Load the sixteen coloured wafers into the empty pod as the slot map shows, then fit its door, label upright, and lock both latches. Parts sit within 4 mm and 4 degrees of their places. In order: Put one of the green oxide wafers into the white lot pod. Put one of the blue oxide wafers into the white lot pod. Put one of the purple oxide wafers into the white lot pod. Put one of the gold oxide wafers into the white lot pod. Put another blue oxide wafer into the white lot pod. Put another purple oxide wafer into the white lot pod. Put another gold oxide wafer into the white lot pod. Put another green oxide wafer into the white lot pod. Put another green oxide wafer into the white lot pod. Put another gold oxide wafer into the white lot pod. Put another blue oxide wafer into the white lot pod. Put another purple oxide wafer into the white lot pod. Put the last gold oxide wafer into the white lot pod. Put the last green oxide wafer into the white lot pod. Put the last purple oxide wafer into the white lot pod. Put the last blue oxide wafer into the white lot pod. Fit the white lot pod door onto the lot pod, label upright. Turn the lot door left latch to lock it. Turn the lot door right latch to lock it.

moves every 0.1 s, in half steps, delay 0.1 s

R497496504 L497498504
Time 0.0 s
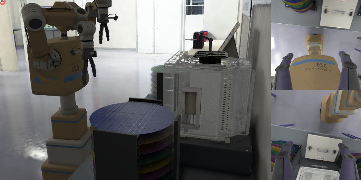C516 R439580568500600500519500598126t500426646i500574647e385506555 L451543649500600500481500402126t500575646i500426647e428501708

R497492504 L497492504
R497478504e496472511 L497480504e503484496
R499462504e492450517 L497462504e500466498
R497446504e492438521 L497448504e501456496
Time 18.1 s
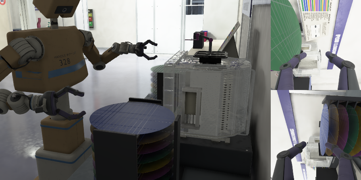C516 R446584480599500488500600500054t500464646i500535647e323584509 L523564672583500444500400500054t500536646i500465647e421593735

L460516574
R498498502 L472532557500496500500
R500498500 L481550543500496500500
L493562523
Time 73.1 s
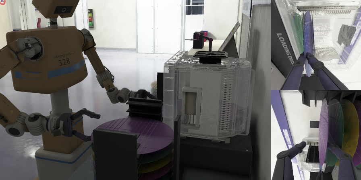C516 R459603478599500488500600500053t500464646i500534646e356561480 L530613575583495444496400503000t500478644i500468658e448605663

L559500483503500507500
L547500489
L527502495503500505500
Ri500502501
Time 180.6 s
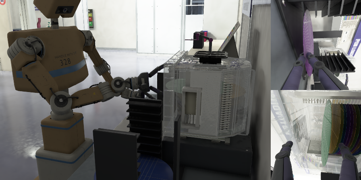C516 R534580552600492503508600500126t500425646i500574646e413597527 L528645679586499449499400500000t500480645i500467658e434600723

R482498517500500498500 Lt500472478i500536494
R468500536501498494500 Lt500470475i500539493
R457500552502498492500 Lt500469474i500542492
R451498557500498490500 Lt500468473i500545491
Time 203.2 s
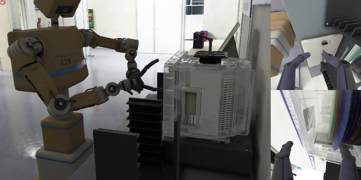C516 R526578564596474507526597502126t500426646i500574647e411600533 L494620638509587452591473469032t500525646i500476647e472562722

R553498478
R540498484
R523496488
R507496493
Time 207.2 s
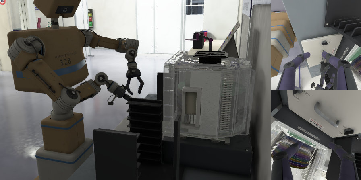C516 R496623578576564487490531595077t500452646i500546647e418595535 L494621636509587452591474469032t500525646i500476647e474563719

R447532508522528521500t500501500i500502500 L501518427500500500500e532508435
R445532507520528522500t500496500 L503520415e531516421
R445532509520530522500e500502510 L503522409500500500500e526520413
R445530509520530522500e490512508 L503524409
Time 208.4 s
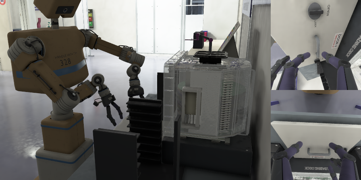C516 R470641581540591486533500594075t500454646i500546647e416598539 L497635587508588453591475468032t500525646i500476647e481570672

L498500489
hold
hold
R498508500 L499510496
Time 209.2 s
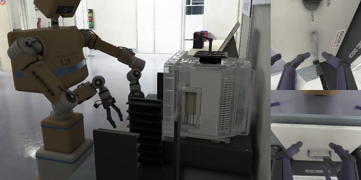C516 R470646581539591486533500594075t500454646i500546647e411602542 L498642581508588452591474468032t500525646i500476647e479572666

R496528501 L513536474
R498514500 L515526479
L512520482
L507510487
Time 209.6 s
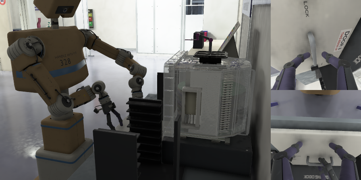C516 R470651581540591487533500595075t500454646i500546647e407605544 L501649576508588452591475468032t500525646i500476647e476574658

hold
hold
hold
hold
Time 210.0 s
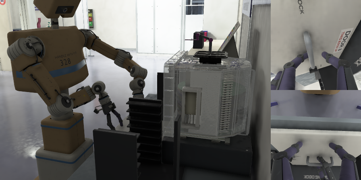C516 R470651581540591487533500595075t500454646i500546647e407605544 L502651575508587452591474469031t500525646i500476646e476574657

R498496502
hold
R497496504
hold
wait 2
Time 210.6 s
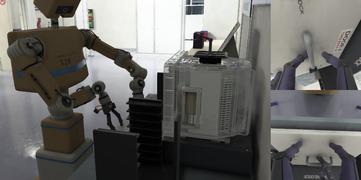C516 R470651582540591487533500595075t500454646i500546647e407605544 L502651575508587452591474469031t500525646i500476646e476574657

Lt500495500i500505500
hold
Lt500495500i500505500
Lt500495500i500505500
Lt500495500i500505500
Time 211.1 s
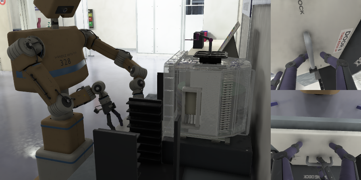C516 R470651582540591487533500595075t500454646i500546647e407605544 L502651575508587452591474469020t500518646i500482647e476574657

Lt500495500i500505500
Lt500495500i500505500
Lt500495500i500505500
Lt500495500i500505500
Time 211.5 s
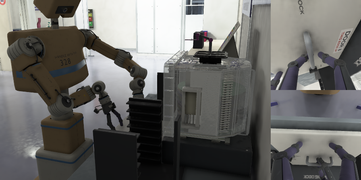C516 R470651582540591487533500595075t500454646i500546647e407605544 L502651575508587452591474469006t500511646i500489647e476574657

Lt500495500i500505500
Lt500495500i500505500
Lt500496500i500505500
R496490501 L495486503t500495498i500509496
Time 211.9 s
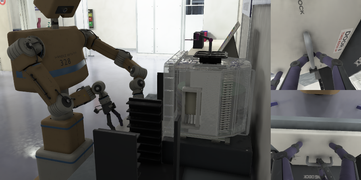C516 R470651582540591487533500595075t500454646i500546647e407605544 L502651575508587452591474469000t500506646i500492647e476574657

R494478501498500498500 L493468507500500498500t500487493i500521488
R491464502499500496500 L491446506499500496500t500485491i500525485
R487454503497500493500 L487424503496500491500t500493496i500516491
R487452505496500491500 L483420505495500487500i500515492
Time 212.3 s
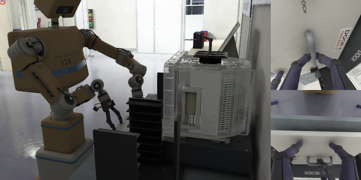C516 R469646582543589486533500595076t500454646i500546647e413600539 L500643576511587452590471469000t500502644i500493646e478572662

R489460504496500489500e541460480 L482422509493500484500t500487492i500527483
R491472502496500489500 L484432507493500484500t500481487i500535475
R494482501497500487500 L487444505495500485500
R498486500497500487500 L487456503495500485500t500481488i500536475
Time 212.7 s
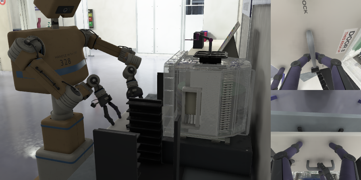C516 R468640582550585483533500595076t500454646i500546647e421592536 L498630577522583448586459471000t500501642i500493646e481569668

R502488498496500489500 L489458502495500483500t500482489
R504490499496500489500 L490458500493500482500
R505490497495500487500 L492460500493500482500
R507490495495500487500 L494462501495500485500
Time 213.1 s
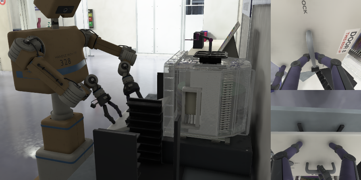C516 R469638582557579480533500595076t500453646i500546647e425588535 L497623577532577445580447473000t500501643i500492647e482569671

R509488494497500487500 L494462501495500485500
R512488492496500489500 L494460499493500482500
R514488493496500489500 L496462499493500482500
R518488491497500487500 L498464500495500483500
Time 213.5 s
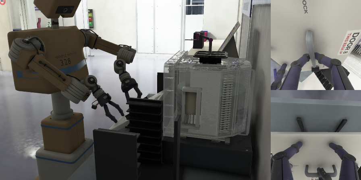C516 R472636580564574478533500595076t500453646i500546647e427584534 L496616577541570441573437475000t500500642i500491647e482568672

R520488490497500487500 L500464500495500485500
R523488488495500487500 L500464498493500484500
R523486488495500487500 L502466498493500482500
R527486489495500487500 L503464496493500482500i500538473
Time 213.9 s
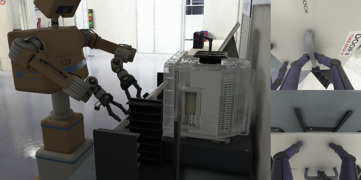C516 R478633578571566475533500595076t500453646i500546647e430581534 L498610576550561438564426478000t500500642i500491647e483567673

R529486490495500487500 L505466497495502483500
R533484488495502485500 L507466495495502483500
R533484486493502482500 L509468496493502482500
R535484487493502482500 L509468496493502484500
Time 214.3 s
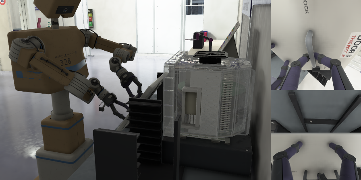C516 R485631575577558473534500594076t500453646i500546647e431578535 L500604575555553436555419480000t500500642i500491647e483565675

R537484487493502482500 L511468496493504484500
R540484486495504483500 L514470493493504484500
R542482484493504482500 L518472493493504482500
R544482483493504482500 L520472492493504482500
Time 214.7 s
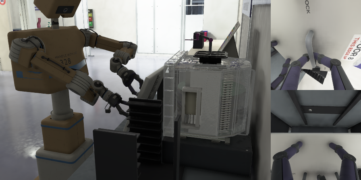C516 R494628572583547468536500593076t500453646i500546646e432577536 L504600573559544433545412483000t500500642i500491647e485561677

R549482481493504482500 L522472492493504484500
R549482480493504484500e489522506 L522474490493504484500
R550482478493502484500e487526505 L525480489493504484500
R552482478495502485500e487524505 L529480490493504484500
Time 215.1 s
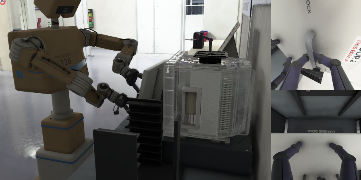C516 R505624568587535464538500593076t500453646i500546646e431579538 L510595571562534429534407486000t500499642i500491647e486557677

R549484480495502485500 L527482489493504486500
R547484481495502487500 L526482491495502487500
R540490484495500487500 L524488491494502489500
R538490485495500487500 L522488492496502491500i500539473
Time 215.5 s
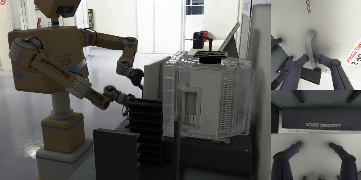C516 R515622564589525462539500592076t500453646i500546646e430582540 L516593569564525427525404489000t500499642i500491647e486555675

R533492488496500489500 L520490494496502491500t500488493i500532481
R522492492498500491500 L513492497497500493500t500495497i500523488
R509494496 Lt500501500i500513494
Lt500506502i500506498
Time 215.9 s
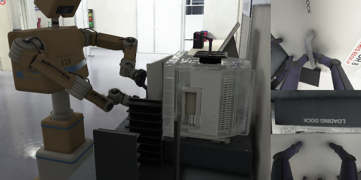C516 R521621563590519462539500592076t500453646i500546646e429584543 L520592568565521427521403491000t500501643i500490648e486556674

Li500506497
R496496499i500500501 Lt500504501i500507497
Lt500492495i500524488
Lt500482489i500538477
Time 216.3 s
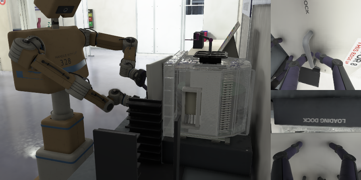C516 R521621563590519462539499592076t500454646i500546647e429584543 L520592568565521427521403491000t500501641i500489647e486556674

Lt500480488i500542472
R500494498t500500501 L496492497502500500500t500486492i500536477
R504492499502500498500 L501492496t500494497i500528485
R507492497505500497500 L503490495504500499500t500501500i500519491
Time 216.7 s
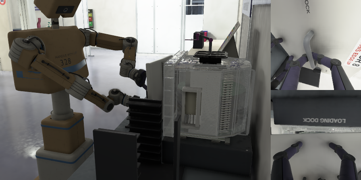C516 R521621563591519462539499592076t500453647i500546647e429584543 L521592568565521427520403490000t500498640i500490647e486555673

R507492497505500497500i500501500 L501490494504500499500t500507503i500509497
R507492497t500501499i500497499 L501490494504500499500t500508503i500505499
R509492498502498498500t500505499i500492499 L503490495504498499500
R509494498502498498500t500506499i500490499 L507492497t500496498i500518492
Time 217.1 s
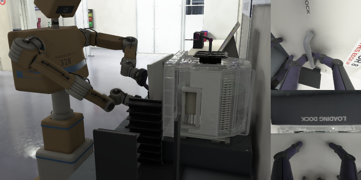C516 R524620562591518463538496592070t500456646i500542646e429584543 L522591566566522428519403487005t500506643i500485649e486555672

R509496496t500504500i500495500 L507494497t500484491i500534480
R509496496t500501500i500499500 L507496497t500479487i500543471
R509496496t500498500i500503500 L505496497t500486492i500536477
R509496496t500497500i500508501 L507496497t500494497i500527485
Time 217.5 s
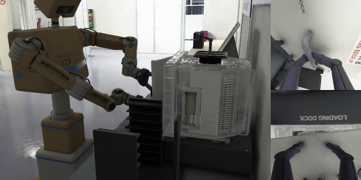C516 R526620562591518463538495592063t500458646i500538646e429584543 L525591566566522428519403487000t500498639i500490646e486555672

R509496496t500496500i500511501 L506496499t500488493i500537476
R508498500i500511501 L506498501t500509506i500499501
R507500504i500509500 L504500503t500508506
R507502504i500508500 L503502505t500506505
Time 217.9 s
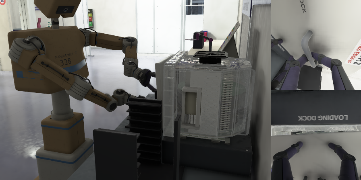C516 R528621562591518464537496593076t500454646i500546646e429585545 L527592566566522428519403487005t500505645i500483649e486555671

R507502504 L503504507t500497498i500521491
R505502503i500504501 L502506509t500486491i500538480
R503504507 L504504509t500480486i500546471
R505500503i500501501 L505500505t500485489i500538474
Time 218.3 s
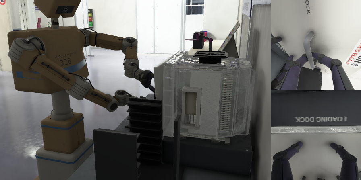C516 R529623563591518463538495592081t500454646i500551647e428585548 L528593567566522428519403487000t500500641i500490647e485556672

R506496499502498502500i500496500 L506498501502498502500t500491494i500530482
R507494495i500496500 L506498499t500498498i500521489
R506494493502498502500i500496500 L509496498503496505500t500504501i500511495
R505494495502498502500 L509496498t500508503i500503499
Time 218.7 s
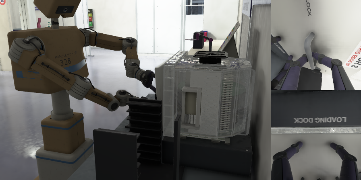C516 R531623563592520465536495593078t500454646i500548647e428585548 L530593566567524430521403487000t500503642i500491647e485556671

R505494495502498502500i500496500 L509496498
R505494495 L509498498502498502500
R504494493500498502500i500497500 L507498497501496504500t500492496i500519490
R504494493502498502500 L507500497t500482490i500532480
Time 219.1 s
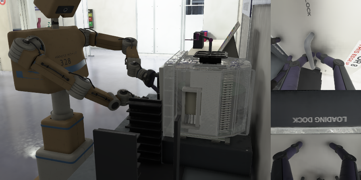C516 R532623562592521467535495593076t500454646i500546646e429584547 L532593565568525431522403487000t500506643i500491646e485556670

R504494493502498502500t500499501 L507498495504498503500t500479488i500535476
R503494495502498502500 L507496497504498503500
R504494493i500498501 L507496497t500483490
R504494493502496502500 L507498495501498504500t500483490i500534477
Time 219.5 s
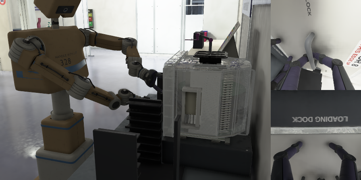C516 R534623561592523468534495594076t500453647i500545646e429584545 L535593564568527432524404486000t500502642i500493645e485555668

R506496491 L507498495501496504500
R506496491500496502500 L506498493t500482490i500535477
R503496495500498502500t500500499 L503498495502498502500t500485491i500531479
Ri500500499 Lt500491495i500523487
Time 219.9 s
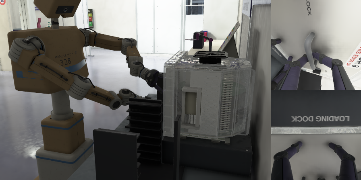C516 R535623560592525471532495595076t500453647i500545647e429583543 L536593563569528433526404486000t500502642i500493645e484556666

Lt500498498i500514493
Lt500504501i500504498
Rt500501500 Lt500498499i500512494
Ri500500501 Lt500498499i500511494
Lt500506501i500501498
L498498502t500516503i500487501
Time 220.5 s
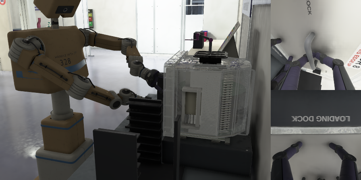C516 R535623560592525470532495595075t500454646i500546646e429583543 L536593563569529433527405486000t500505642i500493645e484556666

L495498503t500520504i500482502
L495500503t500520504i500484502
L497500504t500518504
L497502504t500516504i500497500
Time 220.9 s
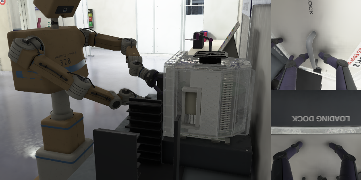C516 R535623560592525471531495595075t500454646i500545647e429583543 L535594563569529433527405486025t500518644i500477647e484556666

Ri500501500 L497502505
R492496500 L492500511t500512503
R478496506 L481494521
R463494509 L470490528e507490524
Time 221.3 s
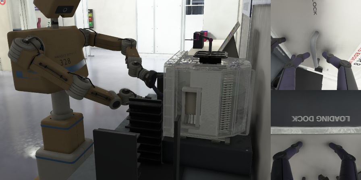C516 R534622560592525471532495595076t500454646i500546647e429583542 L534595565569529434527405486038t500530647i500476647e485556669

R456488505498500498500 L457488538498498500500t500497500e507488534
R462480496499500496500t500510500i500490500 L462490535493498503500t500492499
R471474482497502493500t500512500i500488500 L478494526489496504500t500492499
R479472471495502493500t500512500i500488500 L494498519484494507500t500492499i500505500
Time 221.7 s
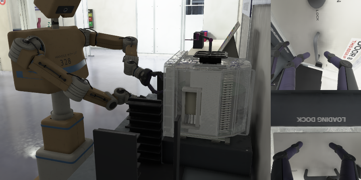C516 R527620560593524470531495595066t500459646i500542647e428583535 L527593572569528434528405489036t500528647i500476647e486555675

R484468468496500491500t500512500i500488500 L503500517478490508500t500493499
R486466469496500491500t500511500i500488500 L506500520473488511500t500497500i500502500
R484464468496502491500t500512500i500488500 L506500522467488512500t500494498i500508497
R484464468495502493500t500502500i500496499 L505500524465486513500t500498500i500502500
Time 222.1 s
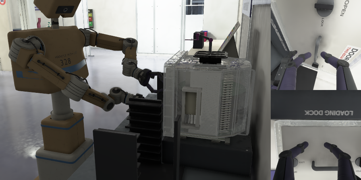C516 R524614554594518470531496595037t500474646i500527647e429579529 L528593575572522435535406507025t500521646i500480647e485559678

R484464468495500493500t500510497i500484495 L507502526464486515500t500495498i500507498
R484466468496500491500t500502499i500497499 L507500524464486515500t500493498i500511497
R484466468496502491500t500511497i500485496 L508500522463484513500t500501501i500498501
R484466468496502491500t500499502i500502503e504476478 L508500522463484513500
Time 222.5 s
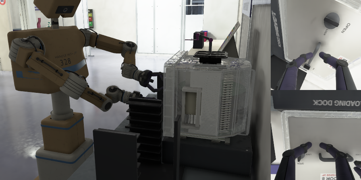C516 R521607546594511469532498595017t500483644i500516644e429575523 L531594581577513438543417536009t500515644i500489644e483566679

R486464469496500491500t500504500i500494499 L508500522465484513500
R486466469496500491500t500496502i500506502 L507500524465486513500
R484464468496502491500 L505500524465486513500
R484466468495502493500 L505500524465484513500e488526489
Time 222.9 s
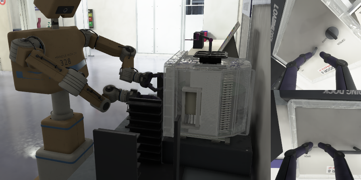C516 R519601541595506468532498595015t500483645i500515645e429570518 L533594585582507443546432557020t500519646i500482647e481572679

R490468469495502493500e490496480 L508498522465484513500
R499474473495500493500e488504481 L508500522465486513500
R511482478 L508500522463484513500
R522490484 L505500524465484513500
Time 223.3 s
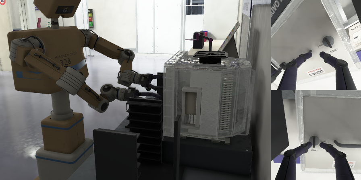C516 R519595534595501468532500595020t500481646i500518646e428569514 L535595590587502451545453576021t500519646i500482647e478577677

R525494487 L505498524465484513500
R520498492 L507498524465486513500
R509498498500500500500 L508498522465486513500
L506498520469488512500
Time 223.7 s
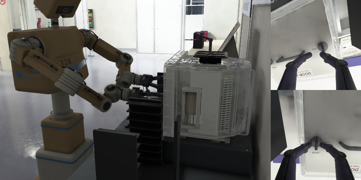C516 R524595532595500467533500595021t500481646i500518646e427570514 L537595595591500460539478589021t500519646i500482647e475582676

L503498515476490509500
L508498510482492507500
L520498504485492505500
L529498500489494504500
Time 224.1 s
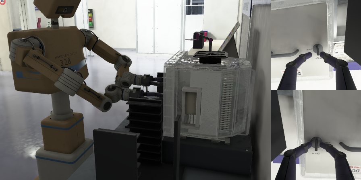C516 R524595532595500467533500595021t500481646i500518646e427569514 L540595597594500467533497594021t500519646i500482647e474585674

L532496492
L526496491
L513496497
hold
